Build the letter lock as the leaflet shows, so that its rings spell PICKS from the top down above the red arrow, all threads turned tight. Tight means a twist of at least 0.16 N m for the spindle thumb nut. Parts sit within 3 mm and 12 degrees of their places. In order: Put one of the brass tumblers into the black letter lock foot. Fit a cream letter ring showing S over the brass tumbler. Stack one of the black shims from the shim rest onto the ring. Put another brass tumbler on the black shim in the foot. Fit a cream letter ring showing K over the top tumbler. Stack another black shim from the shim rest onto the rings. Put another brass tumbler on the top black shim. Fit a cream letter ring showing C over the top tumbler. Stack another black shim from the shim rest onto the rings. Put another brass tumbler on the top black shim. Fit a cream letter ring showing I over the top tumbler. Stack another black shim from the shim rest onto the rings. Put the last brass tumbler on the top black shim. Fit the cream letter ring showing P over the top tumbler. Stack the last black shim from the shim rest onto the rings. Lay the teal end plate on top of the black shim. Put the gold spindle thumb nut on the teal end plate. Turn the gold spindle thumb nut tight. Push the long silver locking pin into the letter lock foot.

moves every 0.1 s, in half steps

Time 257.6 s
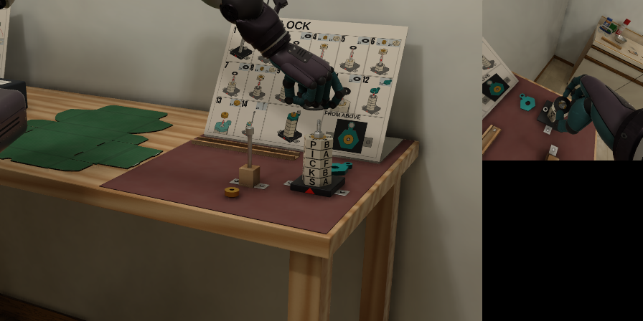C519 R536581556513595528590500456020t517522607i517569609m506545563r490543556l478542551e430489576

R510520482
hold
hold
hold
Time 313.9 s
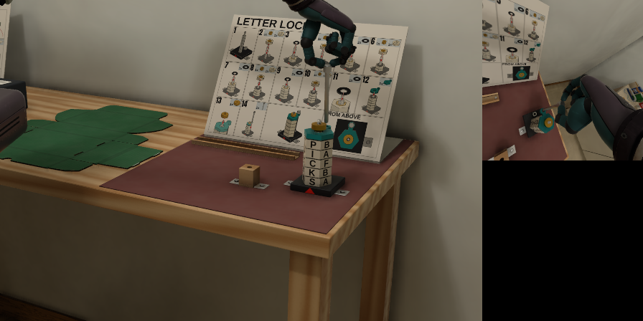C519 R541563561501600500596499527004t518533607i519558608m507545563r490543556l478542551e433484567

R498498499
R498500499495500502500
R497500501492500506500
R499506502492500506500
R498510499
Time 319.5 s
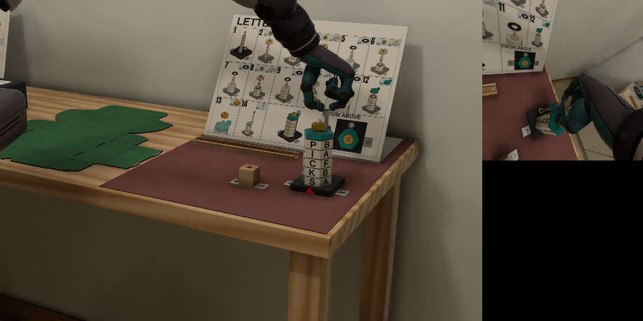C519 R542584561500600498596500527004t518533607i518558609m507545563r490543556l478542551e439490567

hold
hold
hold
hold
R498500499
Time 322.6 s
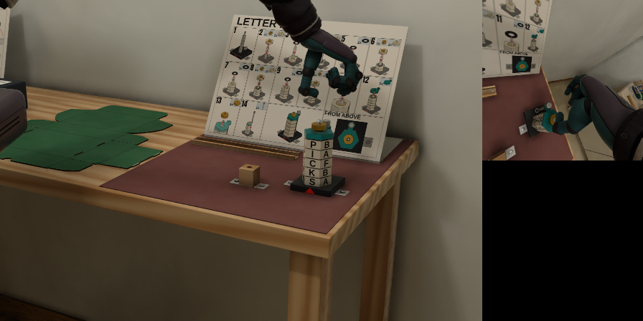C519 R542574558500600500596500527029t516517607i516577608m507543574r490540566l479539559e438487565

R494424426t499492508i499507508e487470470
R494442415i499506508e494474462
R493462423e500482464
R493476440t500498502e502488471
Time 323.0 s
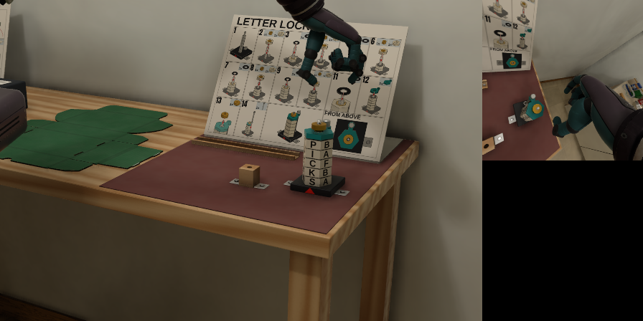C519 R541565546500600500596500527038t515511614i515584616m507543574r490540566l479539559e436483560

R496486463e502494484
hold
hold
hold
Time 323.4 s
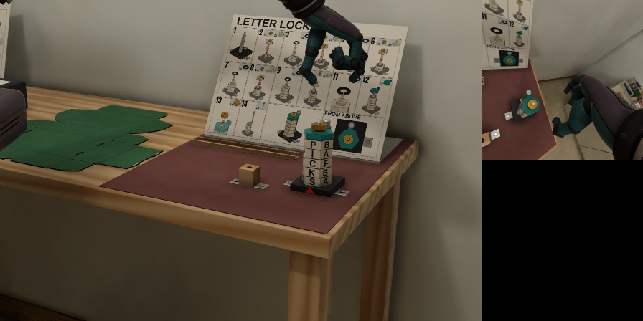C519 R541564543500600500596500527039t515510615i515584616m507543574r490540566l479539559e436482558

hold
hold
hold
hold
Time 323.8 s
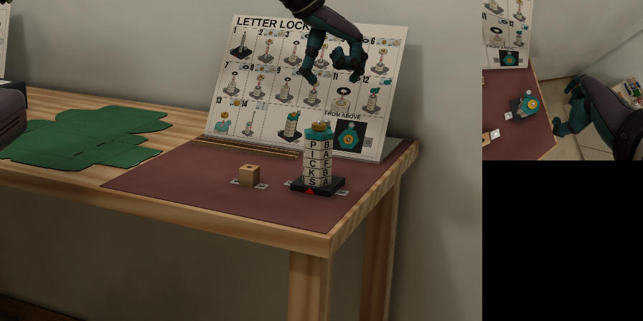C519 R541564543500600500596500527039t515510615i515584616m507543574r490540566l479539559e436482558

hold
hold
hold
hold
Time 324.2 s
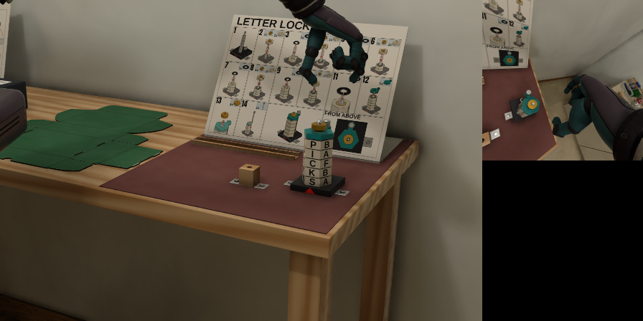C519 R541564543500600500596500527039t515510615i515584616m507543574r490540566l479539559e436482558

done
